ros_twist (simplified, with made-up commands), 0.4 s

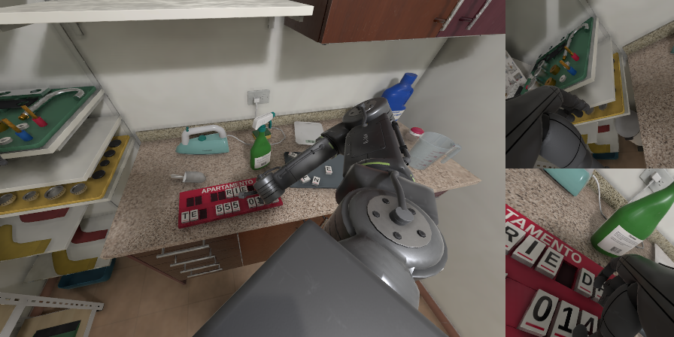R 371 -319 960, 0 1 -100, 76 -65 0, 32, tips 13 9 91, 13 70 91, 5 37 62, -9 34 55, -18 33 49. L 546 165 1296, 0 0 -100, -100 0 0, 81, tips 13 10 103, 18 -89 104, 3 -90 105, -11 -90 102, -24 -88 86. Base. Head -41 48. Camera 113 -53 1524, 50 -44 -75, -66 -75 0

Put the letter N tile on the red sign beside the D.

right_twist: {linear: {x: -0.089, y: -0.231, z: -0.003}, angular: {x: -0.01, y: 0.00, z: -0.42}}
right_gripper: {position: 0.032}
right_thumb: {thumb_x: 0.000, thumb_y: 0.000, thumb_z: 0.000}
right_index: {index_x: 0.000, index_y: 0.000, index_z: 0.000}
right_middle: {middle_x: 0.000, middle_y: 0.000, middle_z: 0.000}
right_ring: {ring_x: 0.000, ring_y: -0.003, ring_z: 0.002}
right_little: {little_x: -0.001, little_y: 0.000, little_z: 0.003}
left_twist: {linear: {x: 0.000, y: 0.000, z: 0.000}, angular: {x: 0.00, y: 0.00, z: 0.00}}
left_gripper: {position: 0.081}
left_thumb: {thumb_x: 0.000, thumb_y: 0.000, thumb_z: 0.000}
left_index: {index_x: 0.000, index_y: 0.000, index_z: 0.000}
left_middle: {middle_x: 0.000, middle_y: 0.000, middle_z: 0.000}
left_ring: {ring_x: 0.000, ring_y: 0.000, ring_z: 0.000}
left_little: {little_x: 0.000, little_y: 0.000, little_z: 0.000}
cmd_vel: {linear: {x: 0.000, y: 0.000}, angular: {z: 0.000}}
head: {pan: 0.00, tilt: 0.00}
